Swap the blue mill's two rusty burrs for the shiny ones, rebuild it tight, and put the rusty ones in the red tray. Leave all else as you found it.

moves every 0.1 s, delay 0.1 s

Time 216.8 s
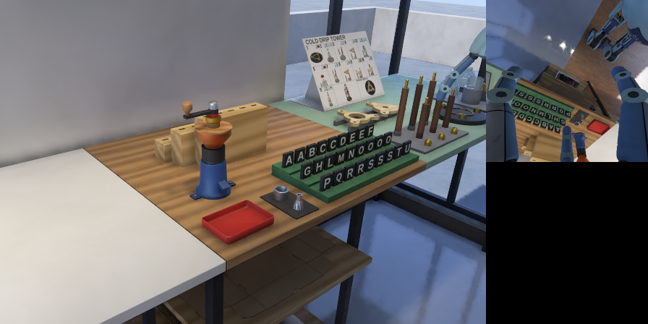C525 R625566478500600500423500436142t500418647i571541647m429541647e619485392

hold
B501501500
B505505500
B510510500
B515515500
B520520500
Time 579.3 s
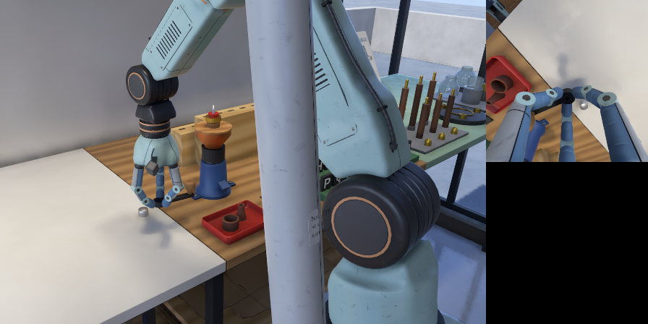C525 R458615459499600500419500559016t500484646i514509646m486508646e509497415

R513469528501555500500
R513471527501554500500
R513472526500554499500
R513472526500555499500
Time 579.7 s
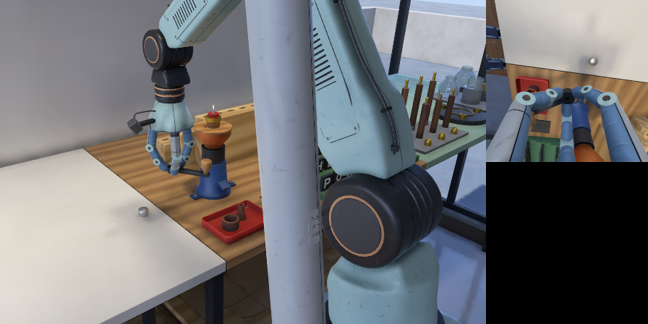C525 R464602471500600500488500599016t500484646i514509646m486508646e514495415

R513473526501555500500
R513473527501555500500
R514472528500554500500
R514472529500554500500
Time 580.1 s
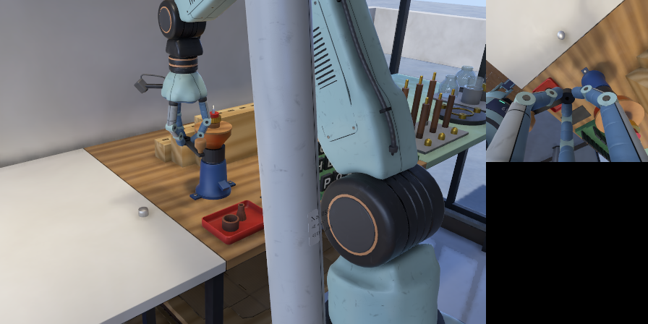C525 R469590482499600500564501577016t500484646i514509646m486508646e517495417

R516470532501555499500
R517470533501554499500
R517472534500550500500
R516477533500543500500
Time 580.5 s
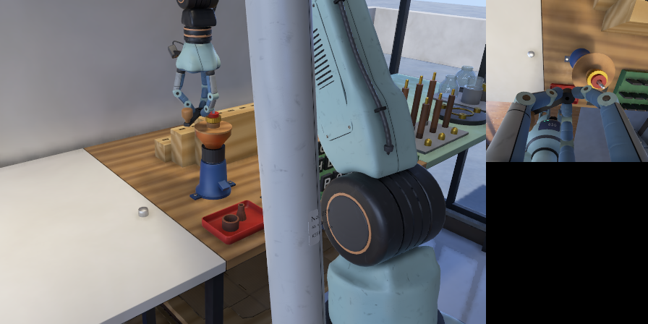C525 R476577496500600500600500507016t500484646i514509646m486508646e518497422

R513491525500530499500
R508504515501517499500
R503511507501508500500
R501513502
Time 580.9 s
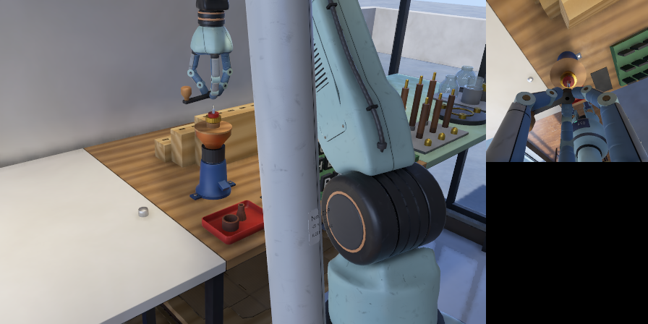C525 R481574506500600500595500469016t500484646i514509646m486508646e518500428

R500509500
hold
hold
hold
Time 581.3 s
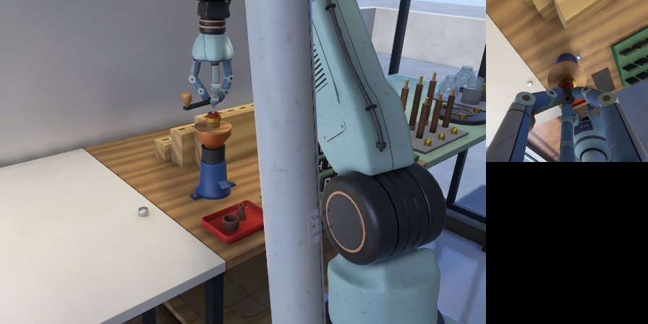C525 R481577506500600500595500468016t500484646i514509646m486508646e518501428

hold
R500501500500498500500
R500503500500496500500
R500504500500495500500
R500505500
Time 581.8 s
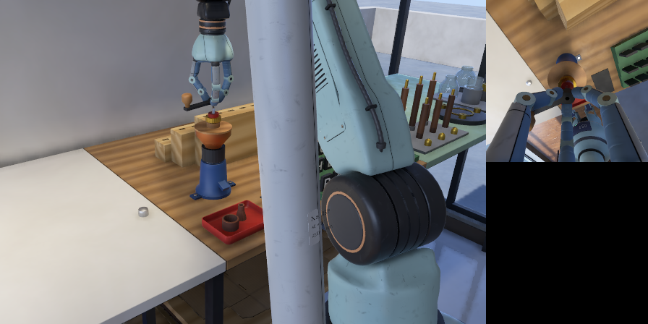C525 R481578506500600500596500471016t500484646i514509646m486508646e518501428

R500505500
R500505500
R500505500i488492494
R500504500
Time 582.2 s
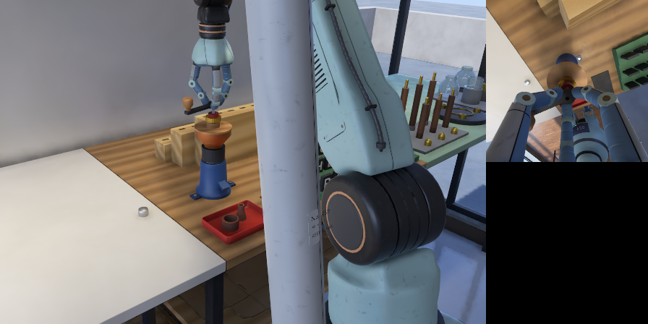C525 R481580506500600500596500473016t500484646i514509646m486508646e518501428

R500504500
R500505500
R500506500
R500505500
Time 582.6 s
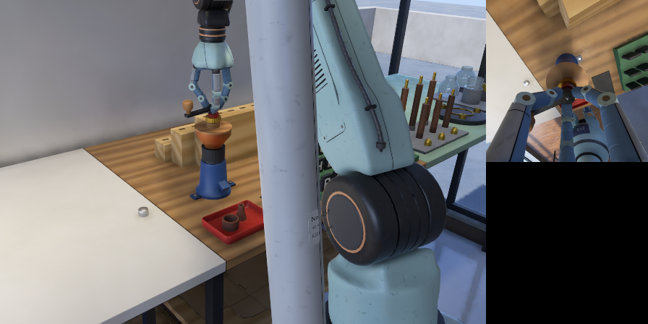C525 R481582506500600500596500473016t500484646i514509646m486508646e518501428

R500503501
hold
hold
hold
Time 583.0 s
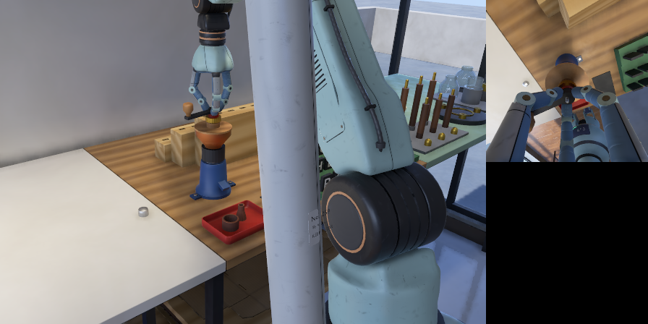C525 R481583506500600500596500473016t500484646i514509646m486508646e518501429

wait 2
R499501500500499500500t500505498i494496497m507496497
R499501500500498500500t500501500i499500500m501500500
R500501500500497500500t500498500i502501500m498501500
R500499500t500496500i503502500m496502500
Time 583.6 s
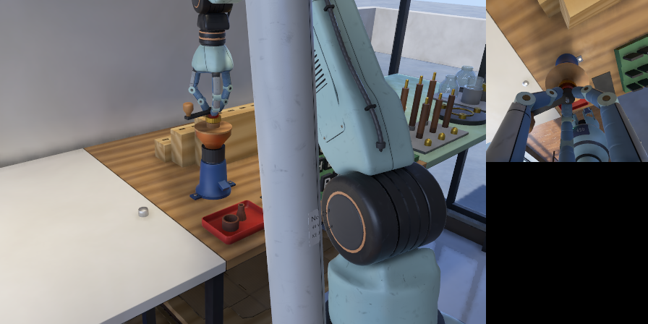C525 R481583506500600500597500475018t500484646i515510647m485509647e518501428

R500491500500500500500t500489500i509505500m491505500
R499482500500501500500t500483500i515508500m485509500
R495476495500496500500i512506500m489507500
R487474489499489500500t500492500
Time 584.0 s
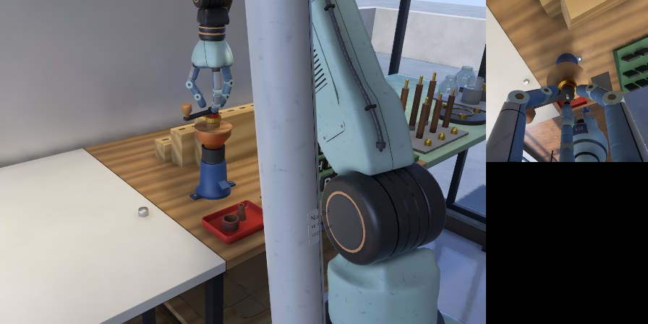C525 R481578506500600500597500476044t500470646i526515647m474515647e518500427

R474479478499480500500
R462487469500473500500
R456494463500468500500
R456501464500466500500
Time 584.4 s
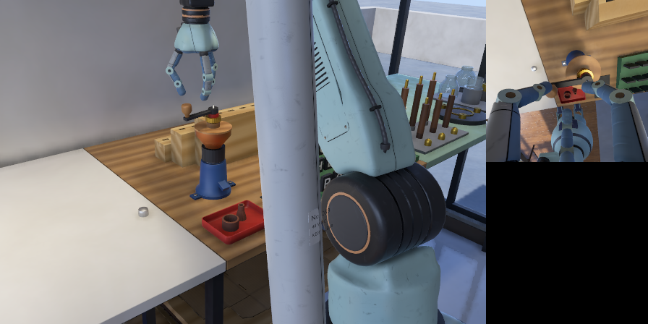C525 R468570495500600500600500509054t500465646i530517647m470517646e514498421

R460513467499465500500
R465525471499466500500
R471539476499465500500
R476550480499464501500
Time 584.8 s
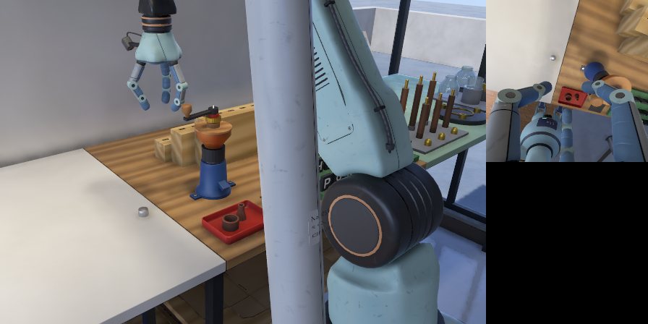C525 R451578481501600500582499558054t500465646i530517647m470518646e508499418

R483557486500466501500
R488559490500469501500
R491561493500475500500
R494561496500482500500
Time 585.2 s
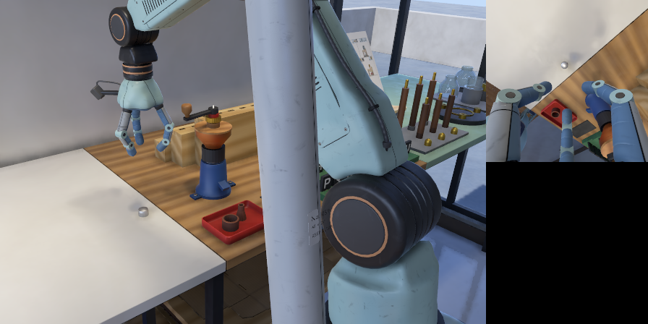C525 R445603475500600500545500589054t500465646i530517647m470518646e501505422

R497556498500491501500
R499550499500497501500
R500538499
R500523500
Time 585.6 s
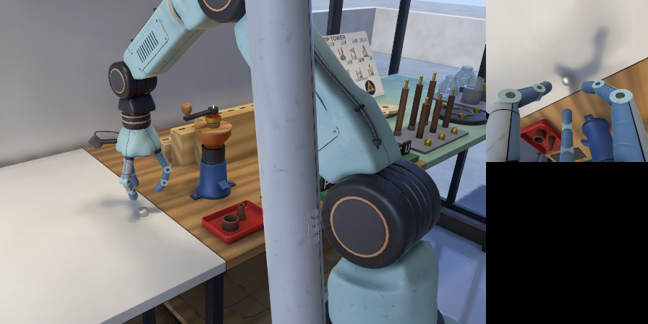C525 R443626474500600500534500594054t500465646i530517647m470518646e495513427

R500511500
R500503500
hold
hold
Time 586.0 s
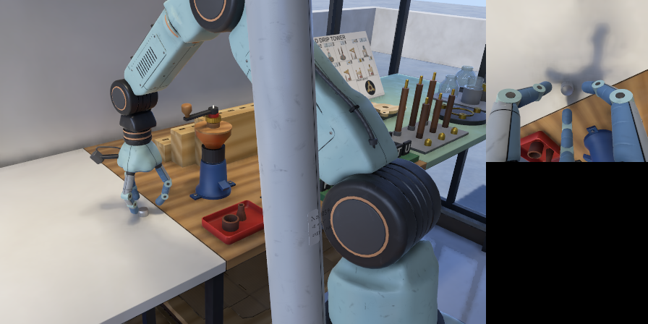C525 R443630474500600500534500594054t500465646i530517647m470518646e495514428

hold
R499508500t500511500i490494500m510494500
R499515500
R499514500t500511500i490494500m510494500
R500509500t500511500i489494500m511494500
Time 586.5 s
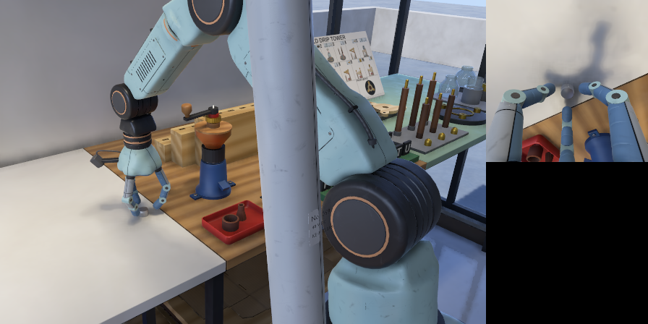C525 R443634474500600500534500594035t500474646i522513647m478513647e493517429

R500505500t500511500i490495500m509494500
R500502500t500503499i495497498m505497498
Rt500505497i492495495m509495495
Rt500509495i487492492m514492492
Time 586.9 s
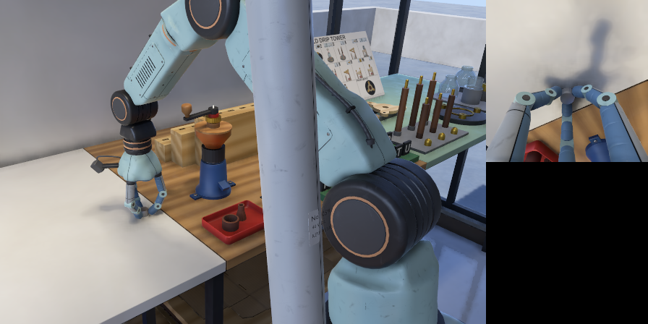C525 R443636474500600500534500594020t500482647i516509647m484509647e493517430

Rm512493493
hold
hold
R500492500500498500500m511494494
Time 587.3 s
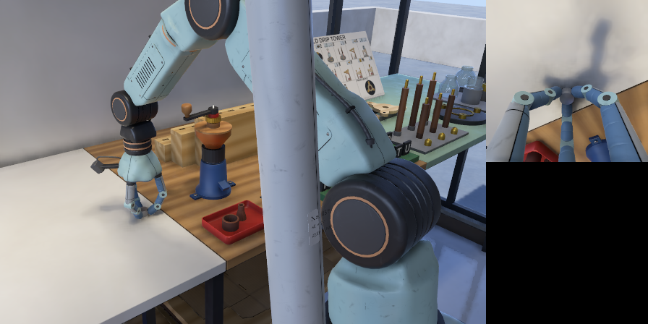C525 R443636474500600500534500594018t500482646i515508646m486508646e493517430

R500482500500494500500i487494494
R501468500499482500500
R501456501499469500500
R502448502500457500500
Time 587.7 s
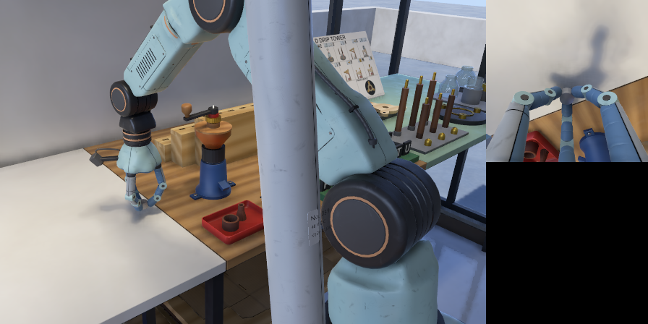C525 R443626474500600500515500599018t500482646i515508646m486508646e497511426

R502445502500449500500
R503446503500445499500
R504450504499446499500
R506453505499446499500
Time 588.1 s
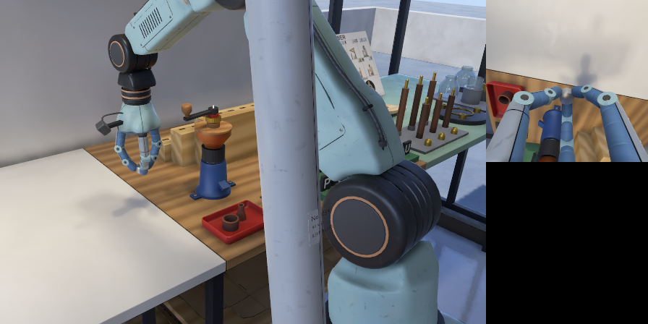C525 R444603476500600500444500583018t500482646i515508646m486508646e503503421

R508454506500445500500
R510457508500446500500
R512459510500446499500
R515461513500445499500
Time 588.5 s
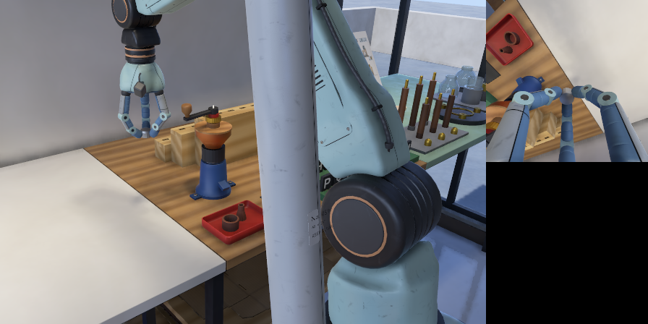C525 R448584479500600500401499516018t500482646i515508646m486508646e508499418

R519464516499445499500m510493495
R525471520499446499500
R530477524500444500500
R535487528500444500500
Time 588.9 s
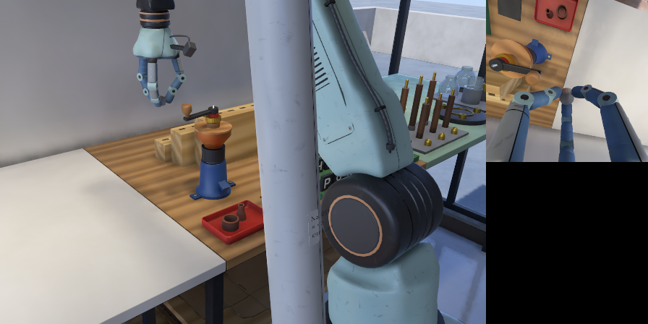C525 R457569486500600500421500439018t500482646i515508646m485508646e513497419

R539495532500445499500
R541503534500448499500
R540509533500452500500
R530516524500462500500
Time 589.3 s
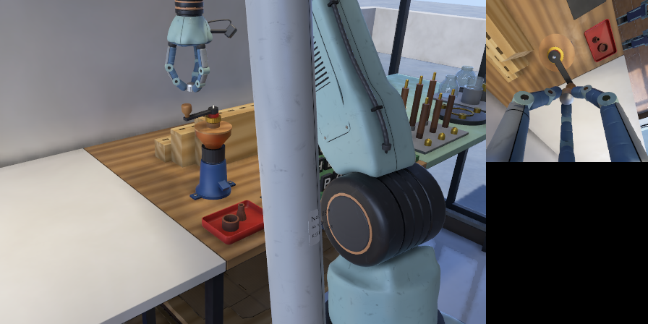C525 R474568500500600500488500401018t500482646i515508646m485508646e517499425

R518522514500475500500t500510495i489493494
R507520506501487499500
R502515502
R500508500
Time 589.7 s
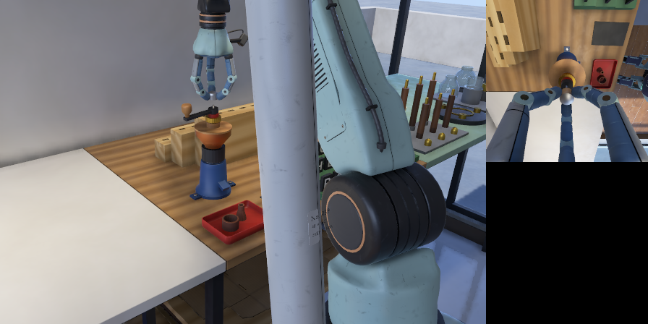C525 R481576506500600500521500402018t500483646i515508646m485508646e518500427

R500502499
hold
hold
hold
hold
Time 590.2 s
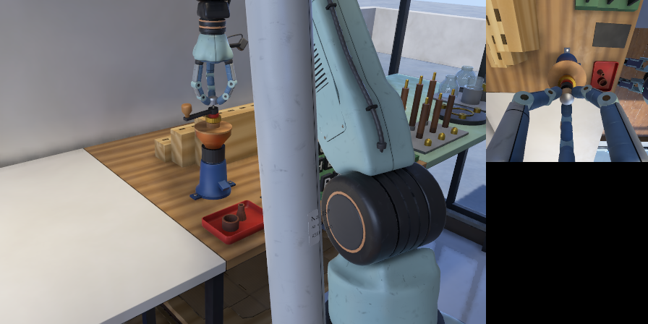C525 R481577505500600500521500402018t500483645i515508646m485508646e518500427

R500501501m512494494
hold
R500502500
R500503500
R500504500
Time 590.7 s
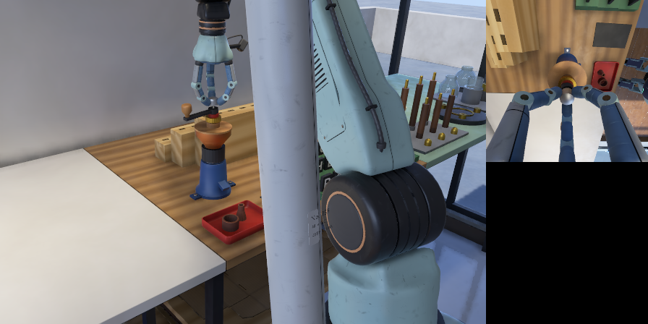C525 R482578506500600500520500402018t500483645i515508646m485509646e518500428

R500504500
R500504500
R500503500
R500502500
